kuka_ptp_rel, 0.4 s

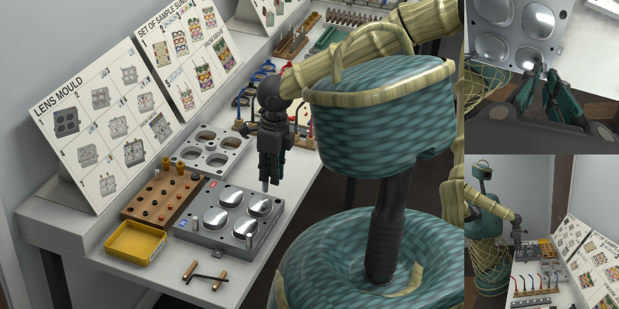R joints 138 34 32 116 -60 -54 14, 680 -199 126, 0 1 -100, 61 -79 0, 15. Torso joints 585. Base. Camera -404 477 1115, 72 -37 -59, -47 -88 -1

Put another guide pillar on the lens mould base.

PTP_REL {A1 0.26, A2 2.12, A3 -2.61, A4 2.68, A5 -3.08, A6 1.90, A7 0.73}
GRIP(0.1)
SET_torso({t1 2.4})
